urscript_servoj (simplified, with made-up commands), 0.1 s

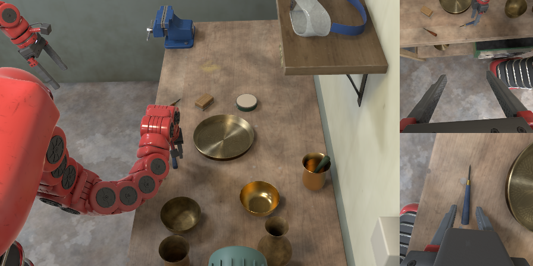R joints 17 6 24 25 54 -35 -17, 516 -392 910, 20 2 -98, 16 -99 1, 38. L joints 39 28 -36 11 17 -40 130, 595 -73 1213, -2 -39 -92, -100 4 1, 80. Torso joints 823. Camera -512 -567 2062, 70 5 -71, 0 -100 -7
right: servoj([0.2988, 0.1131, 0.4162, 0.4351, 0.9380, -0.6060, -0.3033])
right: rq_move(134)
left: servoj([0.6805, 0.4916, -0.6328, 0.1894, 0.2938, -0.6915, 2.2756])
left: rq_move(0)
set_torso([0.823])

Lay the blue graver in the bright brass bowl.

right: servoj([0.2516, 0.1077, 0.4357, 0.4140, 0.9622, -0.5820, -0.3235])
left: servoj([0.6826, 0.4911, -0.6343, 0.1892, 0.2916, -0.6912, 2.2747])
